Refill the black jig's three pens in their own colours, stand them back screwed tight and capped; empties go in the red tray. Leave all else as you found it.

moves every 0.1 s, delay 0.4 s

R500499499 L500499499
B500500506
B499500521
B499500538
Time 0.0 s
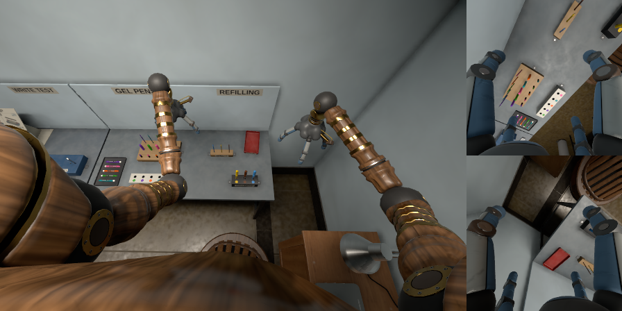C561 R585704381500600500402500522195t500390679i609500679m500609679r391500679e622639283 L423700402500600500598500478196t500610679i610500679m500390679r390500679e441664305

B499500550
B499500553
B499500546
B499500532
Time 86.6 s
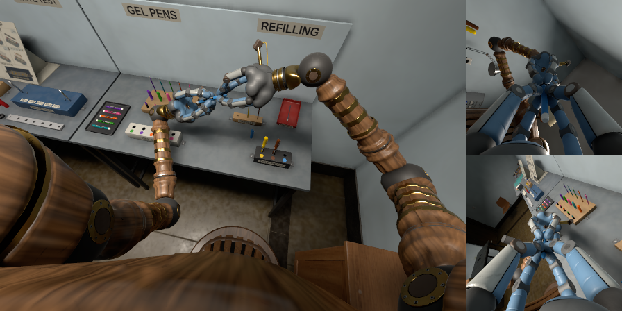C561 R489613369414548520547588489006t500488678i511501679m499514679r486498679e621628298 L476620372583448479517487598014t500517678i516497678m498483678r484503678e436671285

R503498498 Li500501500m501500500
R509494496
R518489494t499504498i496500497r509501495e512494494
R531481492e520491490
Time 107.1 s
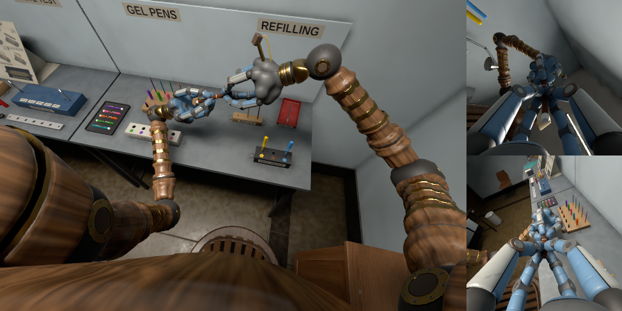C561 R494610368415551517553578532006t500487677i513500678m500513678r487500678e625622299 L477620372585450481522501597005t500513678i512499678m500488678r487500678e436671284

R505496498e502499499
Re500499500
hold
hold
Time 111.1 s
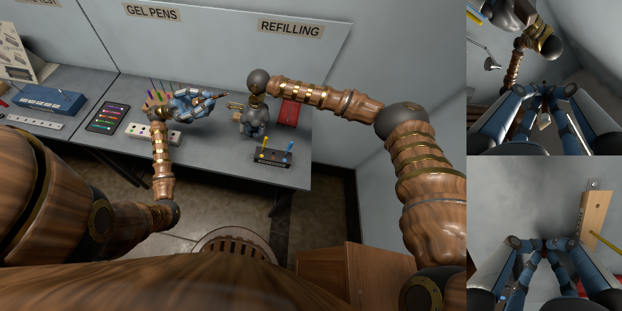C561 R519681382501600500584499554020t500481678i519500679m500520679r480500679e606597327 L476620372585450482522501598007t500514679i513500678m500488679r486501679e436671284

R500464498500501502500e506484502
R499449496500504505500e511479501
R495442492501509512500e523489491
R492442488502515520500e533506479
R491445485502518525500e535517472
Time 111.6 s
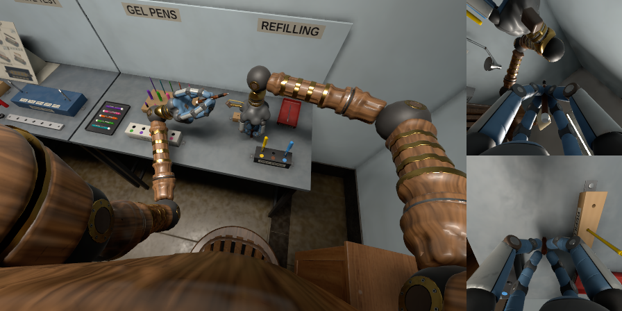C561 R519674382500600500584500554021t500480678i520500679m500520679r480500679e608593327 L476620372585450482522501598007t500514679i513500678m500488679r486501679e436671283

R490448484500519527500e532525468
R488449484498519529500e527531466
R488449484496518530500e520536466
R488449484494517530500e513539467
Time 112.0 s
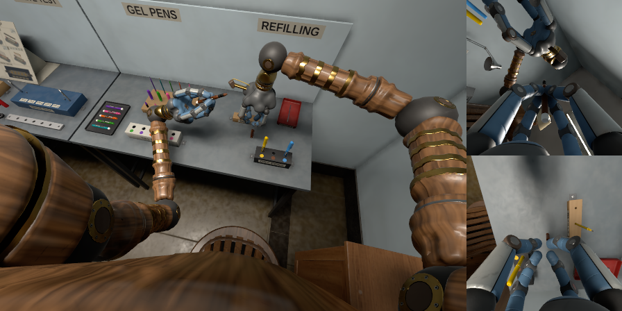C561 R515646378474596506591522536021t500480678i520500679m500520679r480500679e621593319 L476620372585450482522501598007t500514679i513500678m500488679r486501679e436671284

R487450485493515531500e506541468
R485453486492513530500
R483460487491511527500
R481479493494507518500
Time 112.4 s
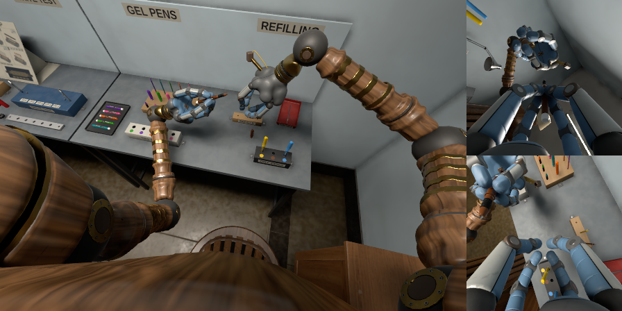C561 R508623372438578514579561510021t500480678i520500679m500520679r480500679e630607305 L476620372585450482522501598007t500514679i513500678m500488679r486501679e436671284

R481496499497503509500
R487502500499501504500 Lt500492495i490501494m499509495r511499493
hold
hold
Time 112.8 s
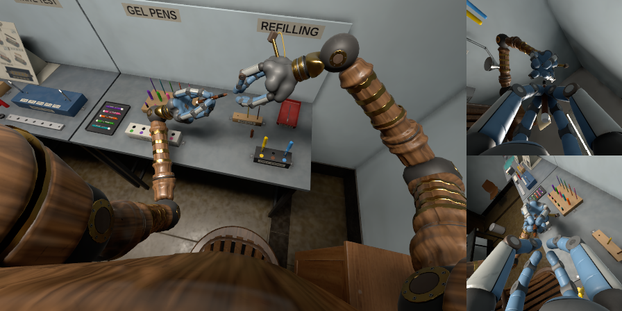C561 R502607367418554518554584491021t500480678i520500679m500520679r480500679e628622296 L476620372585450482522501598007t500514679i513500678m500488679r486501679e436671284

hold
R496502500
R491505502499499501500
R485508504498499501500e492501508
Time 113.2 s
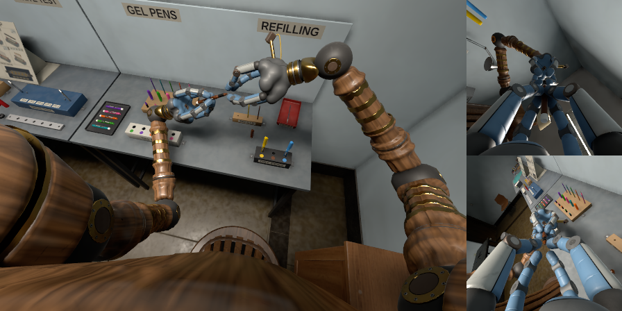C561 R498607367416550519549586489021t500480678i520500679m500520679r480500679e626625296 L476620372585450482522501598006t500513678i513500678m500487679r487500678e436671284

R482511505498499501500e490501509
R484509504498499501500
R489506502t500502500i498500500m500497500r503500500
Rt500504500i496500500m500494500r505500500
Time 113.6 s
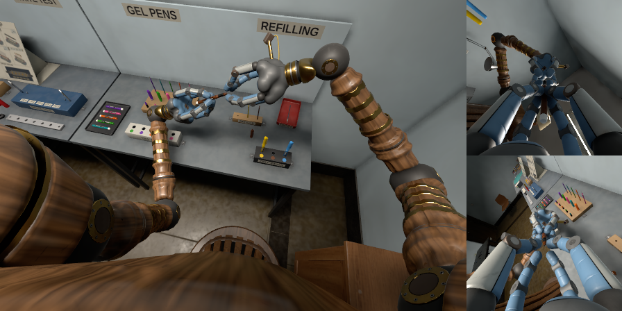C561 R494609369415550517548587489021t500480678i520500679m500520679r480500679e623625298 L476620372585450482522501598006t500513678i513500678m500487679r487500678e436671284

R499500499r505500500
Rt500504500i495500500m500494499r506500499
Rt500504500i495500500m500494499r506500499
Rt500504500i495500500m500494500r505500500 Li490501495m499510494r511501494
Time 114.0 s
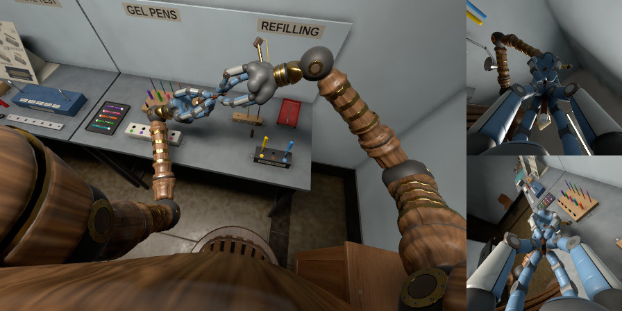C561 R489613370414549515548587487018t500481679i519500679m500519679r481500679e620626300 L476620372585450482522501598006t500513678i513500678m500487679r487500678e436671284

Rt500501500i499500500m500499500r501500500
Rt500503498i495500496m500494496r506500496
Rt500506496i490500494m500490493r510500493
Rt500508495i489500493m500488492r512500492
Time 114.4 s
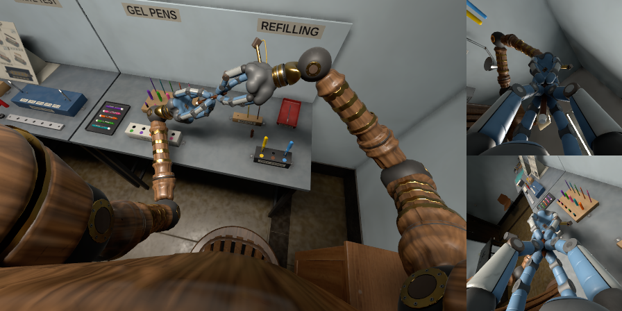C561 R489613370414549515548587487008t500485679i514500680m500513680r487500680e620626300 L476620372585450482522501598006t500513678i513500678m500487679r487500678e436671284

R500499499502498500500t500507496m500489494r511500494 L500499499498502500500
R501499499513492498500m500490494 L500499499488508502500
R501499499525486496500 L500500499476514504500
R500499498533481494500i490500495e503495502 L500500498467518506500
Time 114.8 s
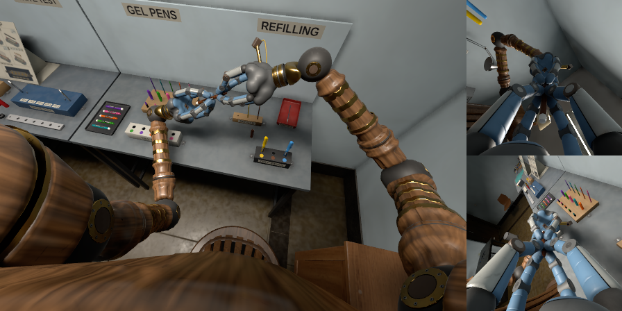C561 R489613370414549515548587487006t500486678i513500678m500511678r488500678e620626300 L476620372585450482522501598006t500513678i513500679m500487679r487500678e436671284

R500499498537479493500 L500499498462521507500
R501499499539478493500 L499498499461523507500
R501499499540477493500e503496501 L499499499461523507500
R500499499539477493500 L500500499461522507500
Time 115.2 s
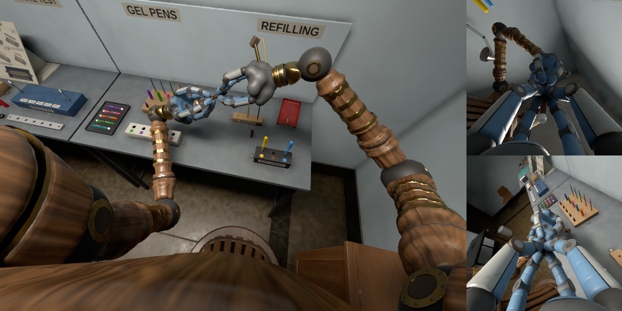C561 R489613370414549515551584518005t500486678i513499678m500511678r488500678e621625300 L476620372584449482536527589006t500513678i513500679m500487679r487500678e436671283

R500499499539478493500e503495501 L500500499461522507500
R501499498539478493500 L500499499461523507500
R501499498539477493500 L500499498461523507500
R500499499539477493500e502497502 L500499498461522507500
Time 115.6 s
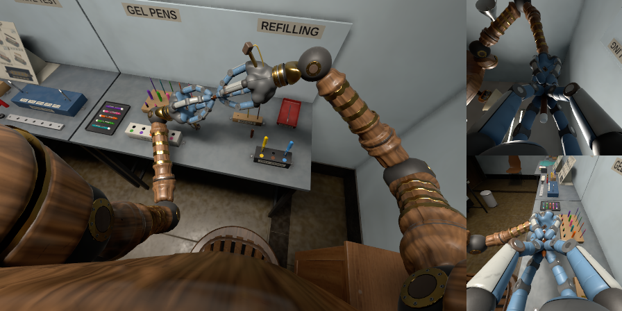C561 R489612370414549515542549576005t500486678i513499678m501511678r488500678e622623301 L476620372584448484553573542006t500513678i513500679m500487679r487501678e436672282

R500499499540477493500 L499499499461522507500
R500499499540477493500e503496501 L500499499461522507500
R500499499539478493500m498490494r510498494 L500499499460522507500
R501499498539478493500 L500499499460523507500
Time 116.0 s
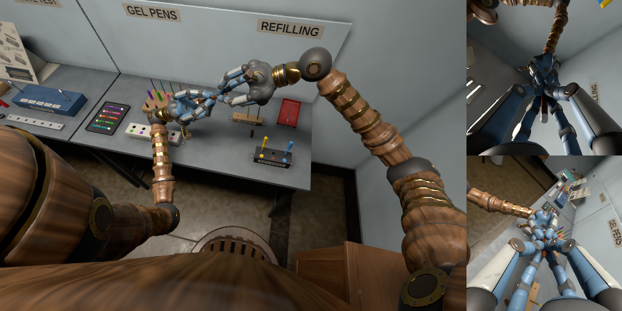C561 R489613370414549515512491599005t500486678i513499678m501511678r488500678e623622301 L476620372584448486547584474006t500513678i513500679m500487679r487501678e436672280

R501499498539477493500e502497501 L500499499461523506500
R500499499539477493500 L500499499461522506500
R500500499540478493500e502496501 L500499499461522507500
R501500498540478493500 L499499499461523507500i489501494m500510495r510500495
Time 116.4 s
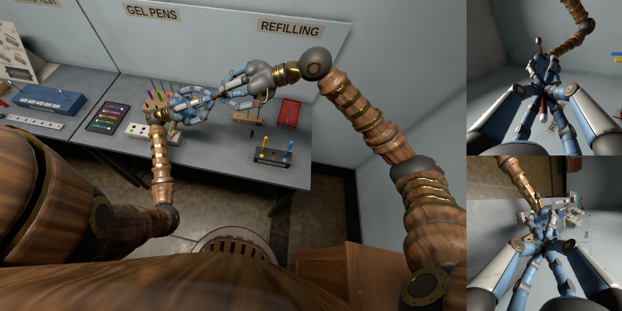C561 R489612370414549516473432568005t500486678i513499678m500511678r488500678e624621301 L476620372586450489516547413006t500513678i513500679m500487679r487501678e436672279

R501499498539478493500 L500499499461523507500
R500499499539478493500e501497501 L500500499461522507500
R500499499539478493500 L500500499461522507500
R501499499540478493500 L500499499461522507500
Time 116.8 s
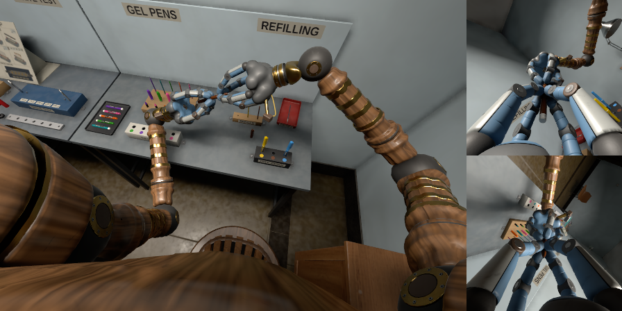C561 R489612370414549516451413505005t500486678i513499678m500511678r488500678e625620301 L476620372587452488480488403007t500513678i513500679m500487679r486500678e435672280

R501499499540477493500t500507496i490502495m498491495e501497501 L500499499461522507500
R501499499539477492500 L500499499461523507500
R501499499539478493500 L500499499460523506500
R500499499539478493500e501499500 L500500499460522507500
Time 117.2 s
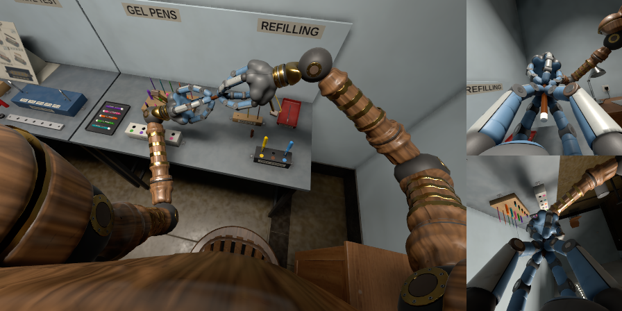C561 R489612370414549516453436440005t500486678i513499678m500511678r488500678e626619301 L476620372588454486456435438007t500513678i513500679m500487679r486500678e434672281

R500499498540478493500 L500500498461522507500
R500499498540477493500e501498501 L500499498461522507500
R501499499537479494500 L500499499463521506500
R500499499533481494500 L500499499468519506500
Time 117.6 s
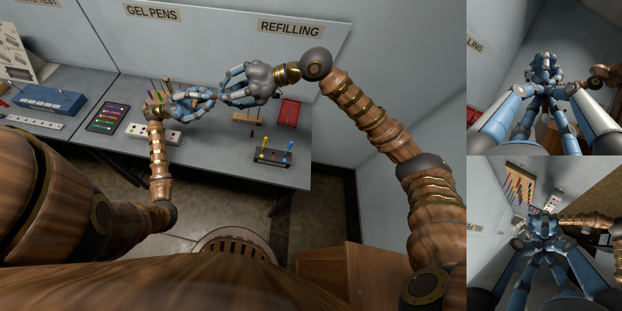C561 R489612370414549515473482405005t500486678i513500678m500511678r488500678e626618301 L476620372587454484453412496007t500513678i513500679m500487679r486500678e434671283

R500499499523487496500t500504498i495500497m499495497r505499497e500498501 L500499499477514504500
R500499499510494498500t500499500i499500500m500499500r501500500 L500499499489506502500
Ri501500500m500501500r499500500
Rt500499500i502500500m500502500r499500500 L500500498
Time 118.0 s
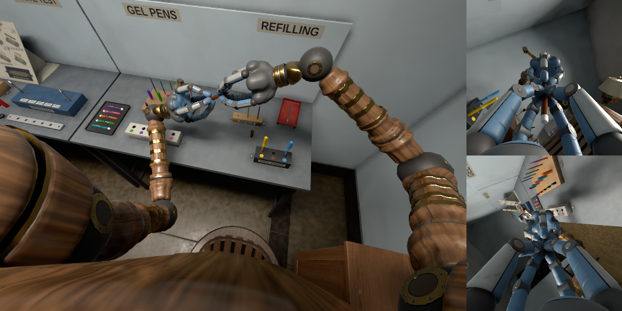C561 R489612370414549515506540408005t500486678i513500678m500511678r488500678e626618301 L476620372587453482471424558007t500513678i513500679m500487679r486500679e433671284

Rt500498499i502500499m500502499r498500499
Rt500497500i503500500m500503500r497500500 L500499499
Rt500498500r497500500
Ri502500500r498500500
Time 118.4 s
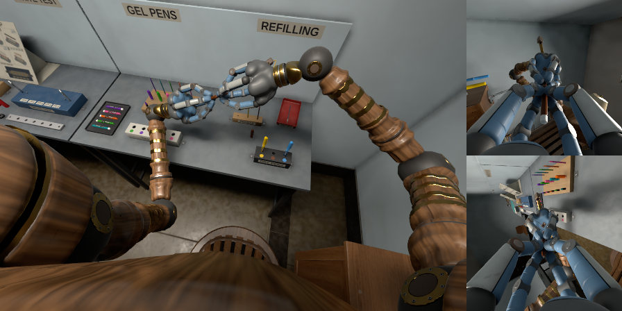C561 R489612370414549515516552416009t500485679i514500679m500513679r486500679e627617302 L476620372586453482479433571007t500513678i513500679m500487679r486500679e433671284

Ri502500500m500503500r498500500
hold
R500499498501500500500t500499500
Rr499500500
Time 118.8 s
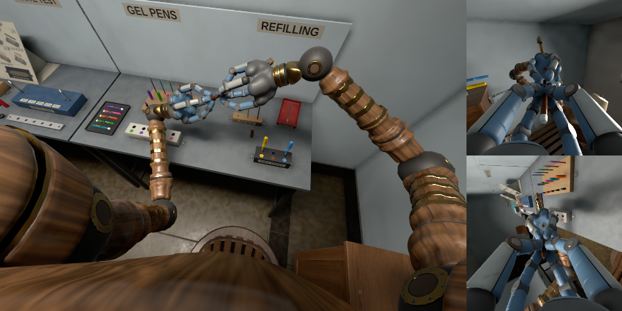C561 R489612370414549515515552416014t500482678i517500678m500516679r483500678e627617302 L476620372586453482478433571007t500513678i513500679m500487679r486500679e433671284

Lt500493497i489500494m499510495r511500494
R500500499493504502500 L500499499507496499500
R500500499481511504500 L500499499519489497500
R500499499471516505500e499500501 L500499498529483495500
R500499499464520506500 L500499498536480494500
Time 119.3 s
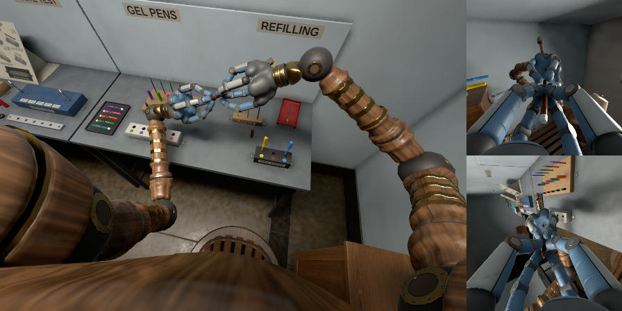C561 R489612370414549515515553417017t500481678i518500679m500518679r482500679e627617301 L476620372586453482478433571007t500513678i513500679m500487679r486500679e433671284

R500499499461522507500e499500501 L500499499539478494500
R500499499461522507500 L500499499539478494500
R501499499461522506500 L500499499539478494500
R500499498461522506500e499500501 L500499499540477494500
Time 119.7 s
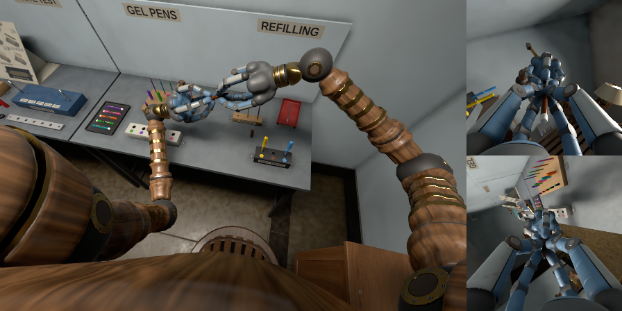C561 R489612370414549515496523403017t500481678i518500679m500518679r481500679e626618301 L476620372587454483463416540007t500513679i513499679m500487679r486500679e434671283

R500499498461522507500 L500499498540477493500
R500499499461522507500e500500501 L500499498539478493500
R501500499460522507500 L500499498539478494500
R501499499460522506500 L500499499539477494500
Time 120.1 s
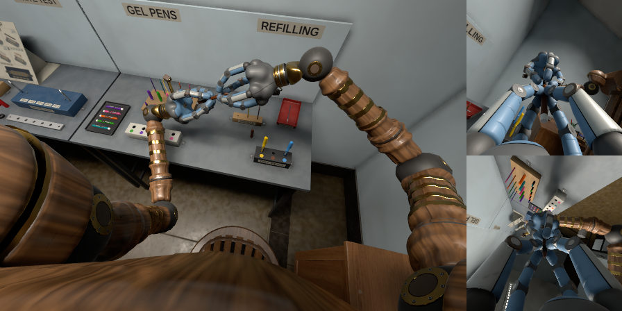C561 R489612370414549515464462415017t500481678i518500679m500518679r481500679e626618301 L476620373588455486453416472007t500513679i513499679m500487679r486500679e434672282

R500499499461522506500e499499501 L500500499540477494500
R500499499461522506500 L500500499540478494500
R500499499461522507500 L500499499539478494500
R500499499461523507500e499501500 L500499498539477493500
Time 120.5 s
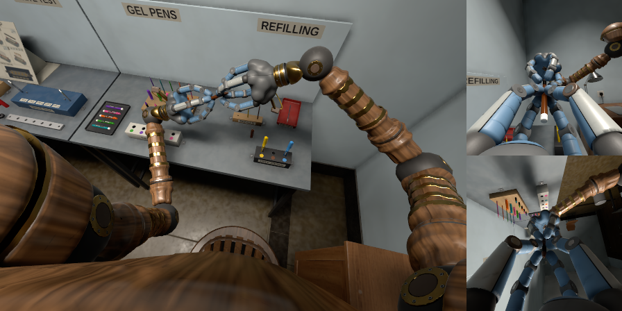C561 R490612370414549514449420468017t500481678i518500679m500518679r481500679e626619301 L476620372588454490467456417007t500513679i513499679m500487679r486500679e435672279

R500499499461523506500 L500499498539477493500
R500499498460522506500e500499501 L501500499539478494500
R500499498460522507500 L501500499540478494500
R500499499461522507500e499501500 L500500499540477494500
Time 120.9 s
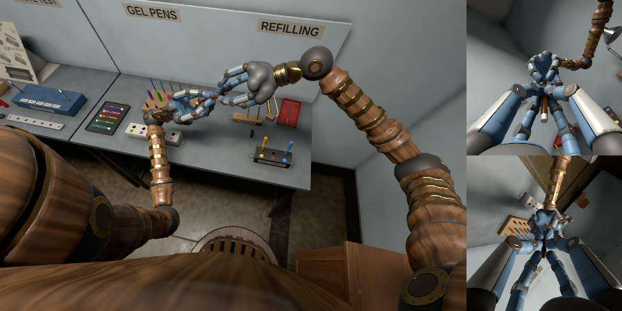C561 R490612370414549514459416536017t500481678i518500679m500518679r481500679e626619301 L476620372587451491499515401007t500513679i513499679m500487679r486500679e436673278

R500499499461522507500 L500499499539477494500
R500499499461522506500 L500499499539477494500
R500499499461522506500e500499501 L500499499539477494500
R500500499461522506500 L500499499539477494500
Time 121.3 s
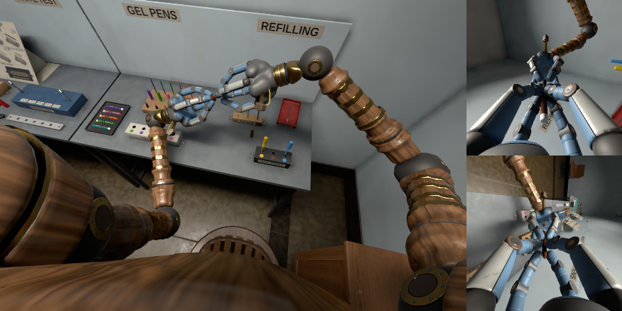C561 R490612370414549514488453588017t500481678i518500679m500518679r481500679e625619301 L476620372585448491533566433007t500513679i513499679m500487679r486500679e437673278

R500500499461522506500 L500499499539478494500
R500499499465520506500e500501500 L500499499536480495500
R500499498471517505500t500502500i498500500m500498500r502500500 L500499499529483496500
R500499498483510503500t500504500i495500500m500495500r504500500 L500500499517490497500
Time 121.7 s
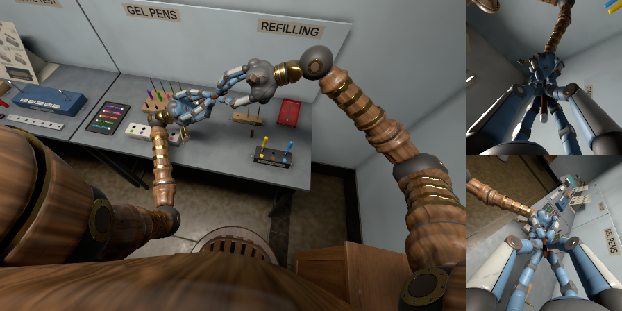C561 R490612370414549514522512597017t500481678i518500679m500518679r481500679e625619302 L476620372583446489554584497007t500513679i513499679m500487679r486500679e437672279

Rr504500500
Rt500504501i495500500m500495500r505500500 L500499498
Rt500504501i495500500m500495500r505500500
Rt500499500i500501500m500495500r505500500
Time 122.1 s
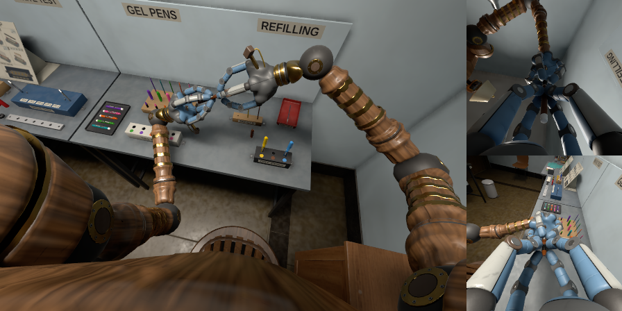C561 R490612370414549513543557570015t500482678i518500679m500517679r482500679e625619301 L476620372583446486553568550007t500513679i513499679m500487679r486500679e437672281

Rt500502498i496500498m500496498r503500498
Rt500506496i491500495m500493495r507500495 L501499499
Rt500509496i488500494m500491494r509501494
Rt500506497i491500495m501493496r507501496
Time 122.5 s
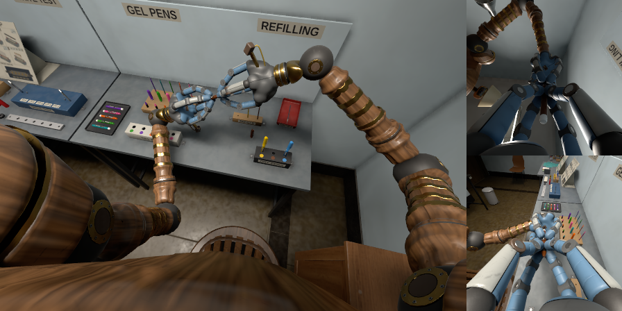C561 R490612370414549514544558569007t500486680i514500680m500513680r486500680e625619301 L476620372583446485553567552007t500513678i513499678m500487679r486500679e437672281

R500499499502499499500 L500499499498501500500
R500499499512493498500r507500496 L500499499488507502500t499492495i490502494m499511494
R500499498525486496500i492499495m501492495 L500499499476514504500
R500500498533481495500t500506497i491499495r508500495e501498501 L500499499467519505500
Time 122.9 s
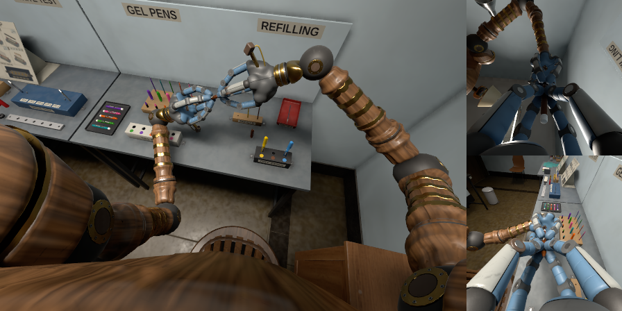C561 R490612370414549514544558569005t500487679i512500679m499512679r488500679e625619301 L476620372583446485553567552007t500513679i513499679m500487679r486500679e437672281

R501499499537478494500i490499494m501490494r509501494 L500499498462522506500
R501499499539478494500t500507496i489499494r510501494 L500499498461523506500
R500499499540478494500m501489494e500499500 L500499499461522506500
R500499499540478493500 L499499499461522506500
